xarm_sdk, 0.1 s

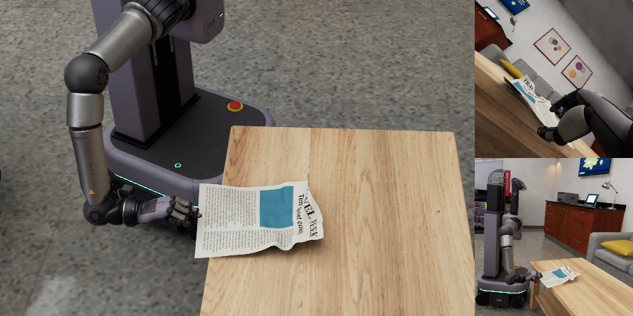R 338 -446 447, 66 41 -62, 61 19 77, 18, tips 13 18 104, 13 61 105, 5 36 63, -8 34 55. Camera 1108 -1379 1699, -42 61 -67, 85 53 -5
arm.set_servo_cartesian([337.6, -445.8, 447.2, 129.0, -7.3, 115.9])
arm.set_gripper_position(194)
arm.move_thumb(12.6, 17.8, 104.3)
arm.move_index(13.0, 61.3, 104.9)
arm.move_middle(4.9, 36.2, 62.6)
arm.move_ring(-8.2, 33.9, 55.3)

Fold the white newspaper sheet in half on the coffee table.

arm.set_servo_cartesian([355.8, -433.8, 433.5, 128.4, -7.1, 115.9])
arm.move_thumb(12.5, 18.1, 104.5)
arm.move_index(12.9, 61.4, 104.9)
arm.move_middle(4.9, 36.2, 62.7)
arm.move_ring(-8.2, 33.2, 55.3)
